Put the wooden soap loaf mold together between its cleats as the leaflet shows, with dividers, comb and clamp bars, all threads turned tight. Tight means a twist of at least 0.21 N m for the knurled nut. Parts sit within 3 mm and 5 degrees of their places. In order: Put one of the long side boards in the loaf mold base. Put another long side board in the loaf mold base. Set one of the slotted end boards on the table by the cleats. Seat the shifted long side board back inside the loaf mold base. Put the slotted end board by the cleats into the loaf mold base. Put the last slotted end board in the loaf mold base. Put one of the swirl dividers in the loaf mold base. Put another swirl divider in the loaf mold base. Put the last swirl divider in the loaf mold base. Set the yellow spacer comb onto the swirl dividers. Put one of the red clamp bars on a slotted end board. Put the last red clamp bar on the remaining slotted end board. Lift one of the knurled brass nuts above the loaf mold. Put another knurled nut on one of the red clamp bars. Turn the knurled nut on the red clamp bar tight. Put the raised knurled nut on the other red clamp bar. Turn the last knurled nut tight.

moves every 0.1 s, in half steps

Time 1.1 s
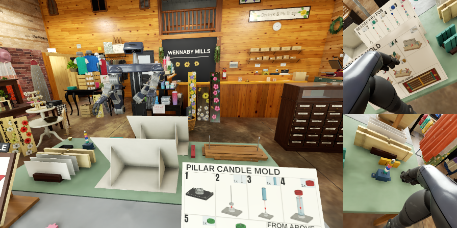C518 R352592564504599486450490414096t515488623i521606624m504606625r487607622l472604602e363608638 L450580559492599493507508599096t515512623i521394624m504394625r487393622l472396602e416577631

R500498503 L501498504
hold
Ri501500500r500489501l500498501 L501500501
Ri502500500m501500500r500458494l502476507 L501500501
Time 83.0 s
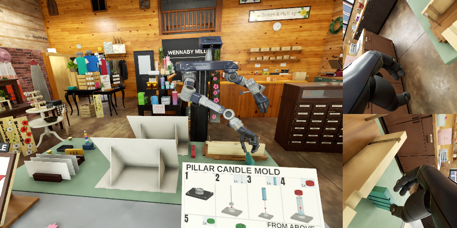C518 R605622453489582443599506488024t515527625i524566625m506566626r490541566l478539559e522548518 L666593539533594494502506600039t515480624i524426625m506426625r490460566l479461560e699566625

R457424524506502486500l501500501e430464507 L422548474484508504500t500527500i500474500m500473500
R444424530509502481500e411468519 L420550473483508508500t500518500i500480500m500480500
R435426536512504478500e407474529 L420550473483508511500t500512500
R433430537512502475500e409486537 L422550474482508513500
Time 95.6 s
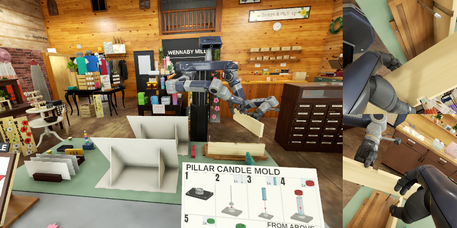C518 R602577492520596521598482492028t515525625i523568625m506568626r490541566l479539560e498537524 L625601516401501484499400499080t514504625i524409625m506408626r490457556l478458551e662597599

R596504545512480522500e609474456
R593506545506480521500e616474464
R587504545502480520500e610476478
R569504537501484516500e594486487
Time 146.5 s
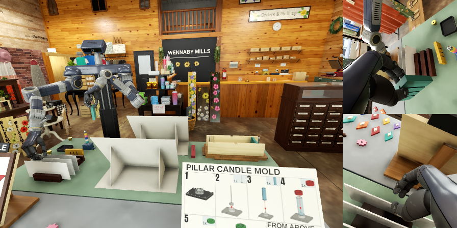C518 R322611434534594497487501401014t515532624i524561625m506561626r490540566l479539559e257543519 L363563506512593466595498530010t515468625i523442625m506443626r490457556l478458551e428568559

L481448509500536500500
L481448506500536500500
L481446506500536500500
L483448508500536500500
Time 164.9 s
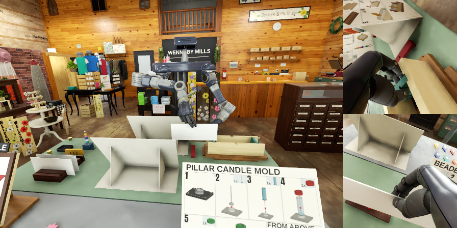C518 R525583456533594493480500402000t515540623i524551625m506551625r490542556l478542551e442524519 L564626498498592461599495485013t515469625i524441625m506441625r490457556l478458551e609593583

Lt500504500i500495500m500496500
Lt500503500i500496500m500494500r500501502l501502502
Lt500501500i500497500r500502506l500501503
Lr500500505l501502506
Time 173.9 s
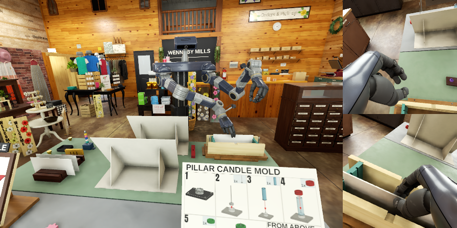C518 R597619494534592483491485402000t514540623i521552625m506551624r490542556l478542551e511547516 L614554474467594489468500595013t515467625i524439625m506439626r490460566l478461560e624560561

Rt500525488i499485493m499486491
Rt500509497i500495498m500495497
Rt500499500i500501500m500501500
Rt500498500i499502500m500502500
Rt500497500i499503500m500503500
hold
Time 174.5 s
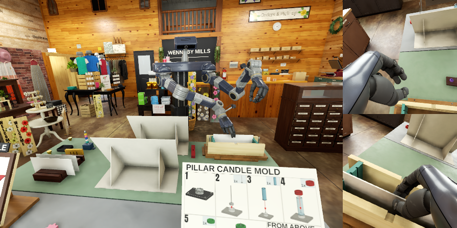C518 R597619494534592483491485402002t515537623i520555625m506553625r490542556l478542551e511547516 L614554474467594489468500595013t515467625i524439625m506439626r490460566l478461560e624560561

R499496501 L499500501
R499480501t500501500i501502500m500503500r500499502l500499502e500484497 L497512503501502499500
R497462500t500500501i502502500r500499504l500499503 L497528503
R493442495i502502500m500503501r500497505l501498506 L497546500
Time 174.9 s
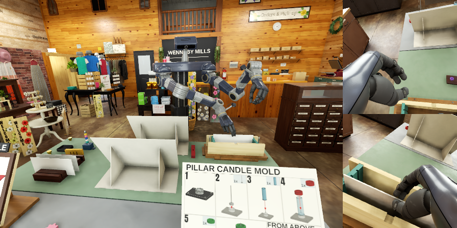C518 R597615494534592483491485402005t515537624i521557625m506556625r490541558l478541552e511544516 L614557474467594490469499595013t515467625i524439625m506439626r490460566l478461560e624562562

R488426492501496499500t500496501i502504500m500504501r500499506l500499503e474460483 L497556500
R481416482503492500500r500500504l501498504e463448480 L497548500499500499500
R473414473504488499500r500501503l501499503e444448478 L496534501
R466414466507484499500i501501500m500501500r500500502l501499503e431450479 L497518503e497508503
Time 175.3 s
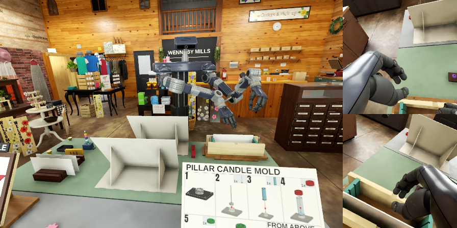C518 R595601491535593485495487401012t515533625i523560625m506560625r490540563l478540557e502534511 L614567474468594490469500595013t515467625i524439625m506439626r490460566l478461560e622569565

R461418460508480500500r500500502e426454484 Le501502501
R457426453508478500500l500500501e418460488
R453438446508474500500r500500501e420472493
R449462441508472503500e424488497
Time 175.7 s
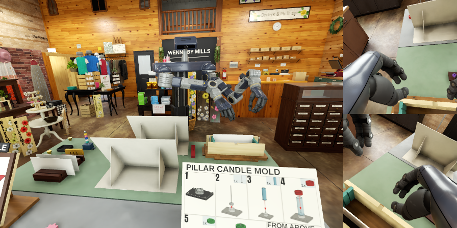C518 R585582480536593499513494401013t515533625i524561625m506561625r490541566l479539559e485525509 L614568474468594490469500595013t515467625i524439625m506439626r490460566l478461560e622569566

R447482440508474503500e435500500
R454496450508478503500e455508501
R467502465504482502500
R482506484503490500500
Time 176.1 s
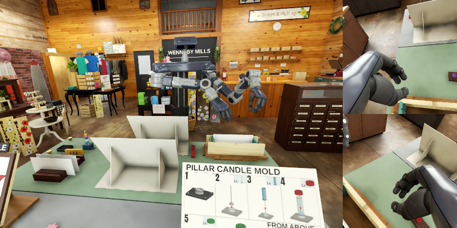C518 R575581469533594510529500404013t515533625i524561625m506561625r490540566l479539559e474525509 L614569474468594490469499595013t515467625i524439625m506439626r490460566l478461560e622569566

R494502497
hold
hold
hold
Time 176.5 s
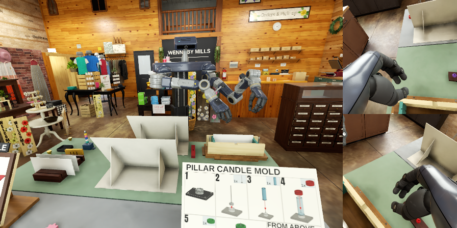C518 R575581468533594511531500405013t515533625i524561625m506561625r490540566l479539559e473526509 L614568474468594490469500595013t515467625i524439625m506439626r490460566l478461560e622569566

hold
hold
R500500503
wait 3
B500499500
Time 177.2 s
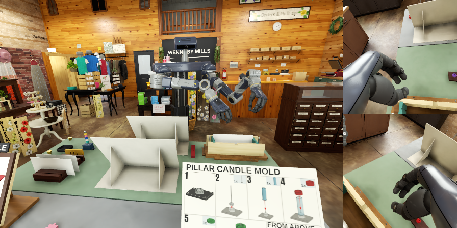C518 R575581468533594511531500405013t515533625i524561625m506561625r490540566l479539559e473526509 L614569474468594490469500595013t515467625i524439625m506439626r490460566l478461560e622569566

B500494498
L499498501 B499488495
R493500501500500500500 B499481492
B498475490
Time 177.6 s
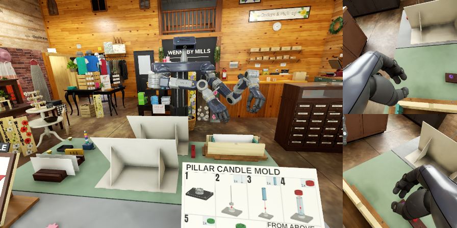C518 R569582467533594510529500404013t515533625i524561625m506561625r490540566l479539559e467526508 L609569472467594490471499596013t515467625i524439625m506439626r490460566l478461560e617569563

B498468488
B497463486
B497458483
B496453481
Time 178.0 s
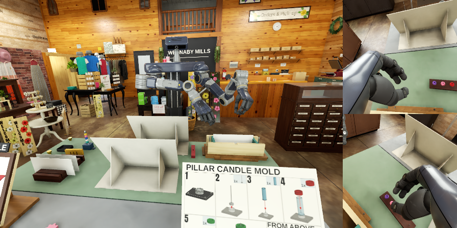C518 R546582461533594509525500403013t515533625i524561625m506561625r490540566l479539559e447526507 L586569464467594492475500597013t515467625i524439625m506439626r490460566l478461560e599569555

B496448480
B496444478
B495441476
B495437475
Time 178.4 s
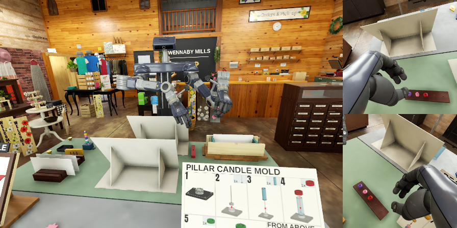C518 R512582454534594507519500402013t515533625i524561625m506561625r490540566l479539559e416526507 L552569455467594494481499598013t515467625i524439625m506439626r490460566l478461560e571569545

B495435475
B494433474
B494432473
B494430472
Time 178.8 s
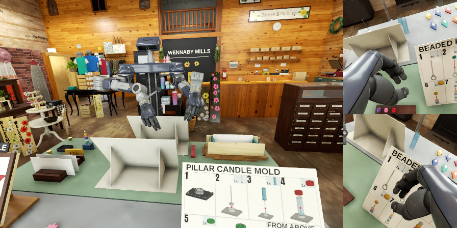C518 R470582450534594504511500401013t515533625i524561625m506561625r490540566l479539559e378526510 L509569447466594497489499599013t515467625i524439625m506439626r490460566l478461560e536569535

B494430472
R497498503 B494431473
B495432473
B495434474
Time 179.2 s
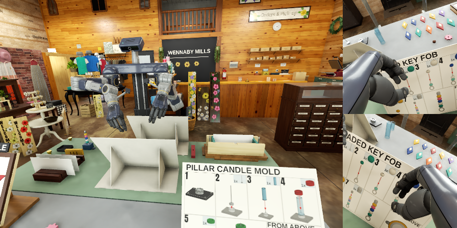C518 R425581448535594501502500400013t515533625i524561625m506561625r490540566l479539559e339526516 L464568443466594500498499600013t515467625i524439625m506439626r490460566l478461560e499569528

B495436475
B495439476
B495442477
B495446478
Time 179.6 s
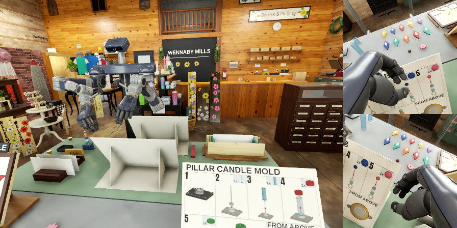C518 R386582450535594498495500400013t515533625i524561625m506561625r490540566l479539559e306526524 L425568442466594502505499600013t515467625i524439625m506439626r490460566l478461560e466569524

B496450480
B497455482
B497460485
B497466487
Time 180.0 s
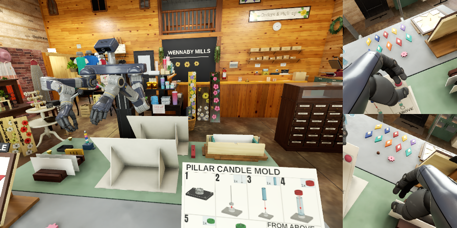C518 R357581454535594496489500401013t515533625i524561625m506561625r490540566l479539559e281526532 L395568443467594504511499599013t515467625i524439625m506439626r490460566l478461560e441569523

B498472489
B499478491
B499484493
B499490496
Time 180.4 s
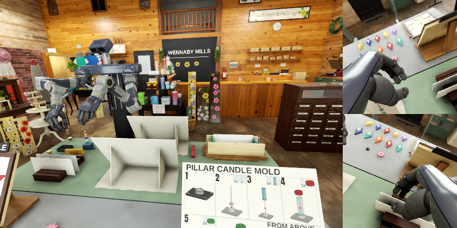C518 R342581456535594495486500401013t515533625i524561625m506561625r490540566l479539559e269526537 L380568444467594505514500599013t515467625i524439625m506439626r490460566l478461560e428569523

hold
hold
R504500502
R493514495
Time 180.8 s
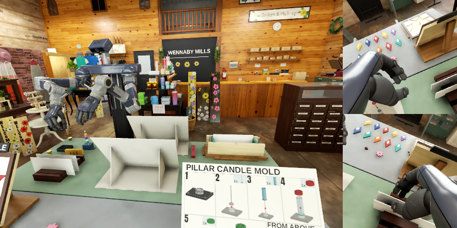C518 R342582456534594495486500401013t515533625i524561625m506561625r490540566l479539559e267526537 L380569444467594505514500599013t515467625i524439625m506439626r490460566l478461560e427569523

R481530488
R468546480500498500500
R461558476
R457566471e504540496
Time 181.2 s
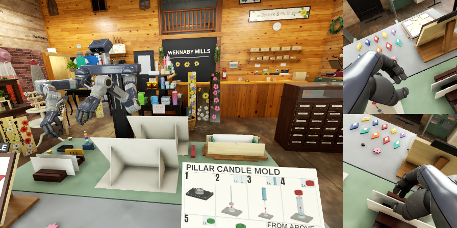C518 R336591452534594496487501401013t515533625i524561625m506561625r490540566l479539559e267533537 L379568444467594505514500599013t515467625i524439625m506439626r490460566l478461560e427569523

R459570470e507542499
R462566470e510548499
R461562473e516542494
R467552479
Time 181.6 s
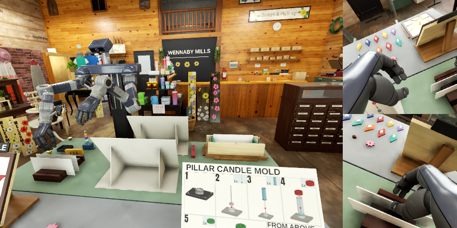C518 R327607445534594497487501401013t515533625i524561625m506561625r490540566l479539559e268542537 L379569444467594505514499599013t515467625i524439625m506439626r490460566l478461560e427569523

R477534483499502501500
R489518494
hold
hold
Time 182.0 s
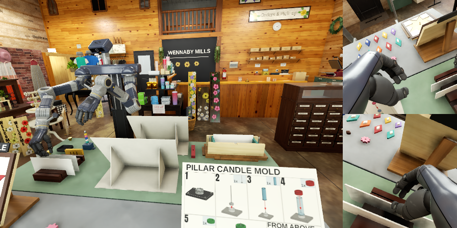C518 R324612442534594496487500401013t515533625i524561625m506561625r490540566l479539559e270545537 L379569444467594505514499599013t515467625i524439625m506439626r490460566l478461560e427569523

hold
hold
hold
R500496503
hold
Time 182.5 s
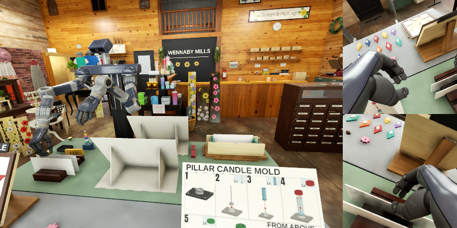C518 R324611442534594496486500401013t515533625i524561625m506561625r490540566l479539559e270545537 L379569444467594505514499599013t515467625i524439625m506439626r490460566l478461560e427569523

hold
hold
R500508503
R498520504
R498530504499498499500
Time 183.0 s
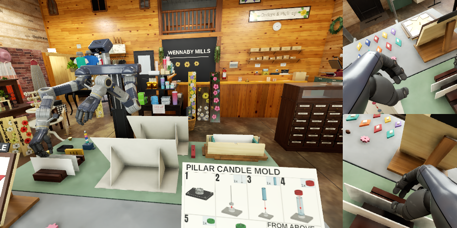C518 R324613442534594496486500401013t515533625i524561625m506561625r490540566l479539559e270547537 L379568444467594505514500599013t515467625i524439625m506439626r490460566l478461560e427569523

R498532504
R498530504
R498526504
R501520504
